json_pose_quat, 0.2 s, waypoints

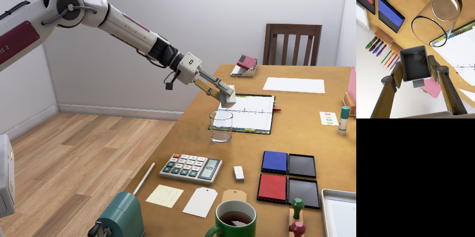R 815 29 161, 60 -57 -57, 10 76 -65, 52. Camera 257 -791 519, 39 83 -41, 89 -45 -6
{"arm": {"position": [0.815, 0.029, 0.161], "rotation": [0.312, -0.064, 0.884, -0.343], "gripper": 0.052}}

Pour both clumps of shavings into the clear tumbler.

{"arm": {"position": [0.809, 0.023, 0.156], "rotation": [0.372, 0.049, 0.872, -0.315], "gripper": 0.048}}
